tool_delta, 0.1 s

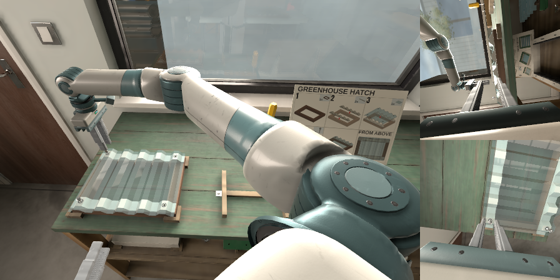R -405 538 531, 0 100 -2, -4 -2 -100, 24. L -293 576 170, 4 -1 100, 0 100 1, 40. Base. Head -45 44. Camera 644, 0 70 72, 100 0 0

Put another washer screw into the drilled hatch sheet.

R548484484500500500500 L500500500500500500500 B500500500
